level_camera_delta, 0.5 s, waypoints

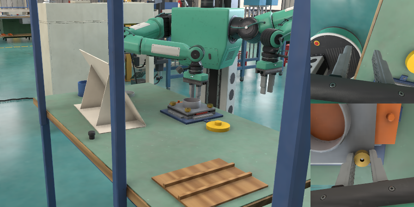R 184 431 1567, 0 100 -1, -66 0 75, 24. L 453 344 1386, -1 100 2, -79 0 -61, 35. Base. Camera 1262, 0 28 96, 100 -1 0

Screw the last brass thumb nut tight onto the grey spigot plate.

R500501500500504500511 L500500500500500500500 B500500500
